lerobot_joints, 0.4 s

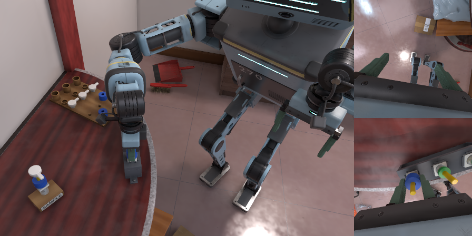R joints 110 34 -73 91 74 -97 99, 584 -185 92, 0 -1 -100, -70 -71 1, 33. L joints 151 53 -83 131 116 -99 81, 380 206 297, 0 0 -100, 0 -100 0, 110. Torso joints 210. Base. Camera 961 229 805, -59 -40 -70, -63 77 9
{"right_j1.pos": 110.2, "right_j2.pos": 33.9, "right_j3.pos": -72.6, "right_j4.pos": 91.0, "right_j5.pos": 74.4, "right_j6.pos": -97.2, "right_j7.pos": 98.6, "right_grip.pos": 30, "left_j1.pos": 150.7, "left_j2.pos": 52.9, "left_j3.pos": -83.1, "left_j4.pos": 131.0, "left_j5.pos": 116.4, "left_j6.pos": -99.2, "left_j7.pos": 81.1, "left_grip.pos": 100, "t1.pos": 209.7, "forward.pos": 0.0, "left.pos": 0.0, "turn_left.pos": 0.0}

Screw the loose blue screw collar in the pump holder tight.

{"right_j1.pos": 107.5, "right_j2.pos": 33.3, "right_j3.pos": -69.2, "right_j4.pos": 91.0, "right_j5.pos": 72.3, "right_j6.pos": -98.8, "right_j7.pos": 138.4, "right_grip.pos": 26, "left_j1.pos": 150.6, "left_j2.pos": 52.9, "left_j3.pos": -83.1, "left_j4.pos": 131.0, "left_j5.pos": 116.3, "left_j6.pos": -99.1, "left_j7.pos": 81.1, "left_grip.pos": 100, "t1.pos": 210.3, "forward.pos": 0.0, "left.pos": -0.1, "turn_left.pos": 0.0}
